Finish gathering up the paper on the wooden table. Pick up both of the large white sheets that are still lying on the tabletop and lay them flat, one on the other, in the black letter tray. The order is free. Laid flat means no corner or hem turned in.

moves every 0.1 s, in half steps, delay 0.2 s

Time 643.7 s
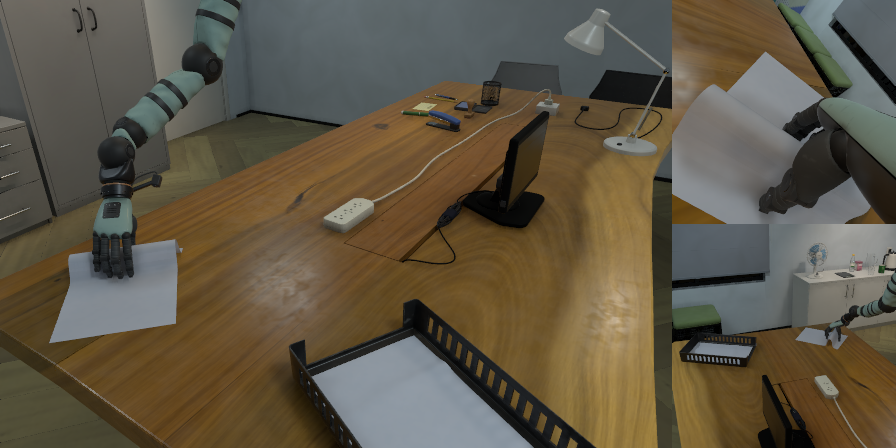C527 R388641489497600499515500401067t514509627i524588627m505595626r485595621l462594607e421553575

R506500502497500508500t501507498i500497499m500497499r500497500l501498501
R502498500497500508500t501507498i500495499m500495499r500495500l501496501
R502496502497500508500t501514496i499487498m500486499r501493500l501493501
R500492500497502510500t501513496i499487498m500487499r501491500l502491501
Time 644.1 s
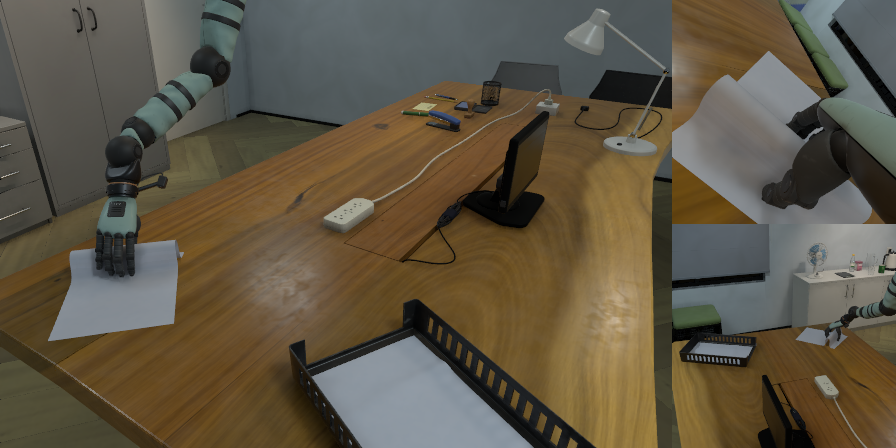C527 R389641489490600498515499401055t515518626i524585627m505592625r485592621l463591608e425555577

R502492500499500510500t501512497i499487498m500487500r501490500l502491500
R502490500499500508500i499491499m500491500r501489500l502491500
R500488500497500508500t500504500m500493500r501489500l502490500
R502490502499500508500t499501501i500496500m500495500r501489500l502490500
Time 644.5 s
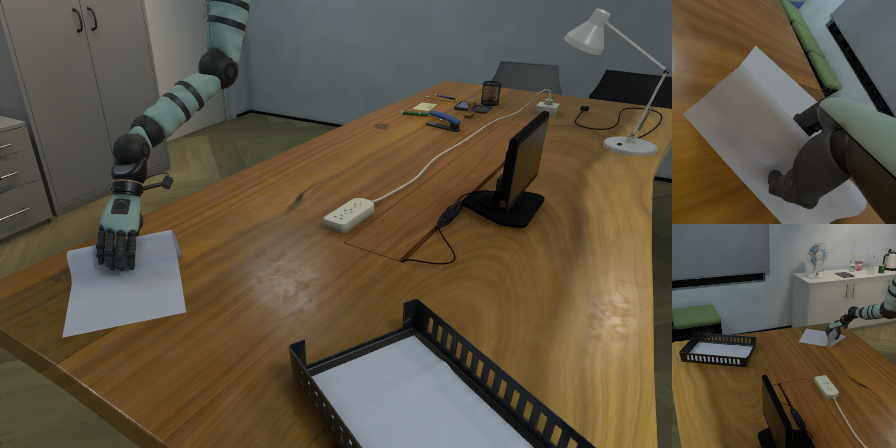C527 R389640489484599497515499401026t516533621i523571624m505577624r486581621l465581610e429557580

R502488502499500508500m500496500r501491500l502491500
R500484500498500506500i500498500m500496500r501493500l501493500
R502484500t500501500i500498500m500496500r500495500l501495500
R500480498i500498500r500496500
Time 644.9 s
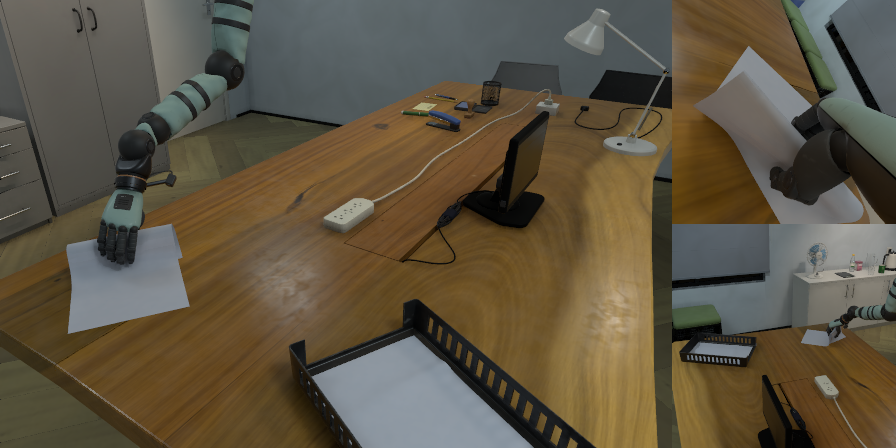C527 R389637489477597495515498401016t516536622i522564624m505569624r487568622l467568610e432558583

R500476498t500500501r500497500l501497500
R500466496494500498500t500498501r500497500
R501452488484500497500t499497501i500500501l500498500
R503434482478500496500t499497501m500499501r500498500l500498500
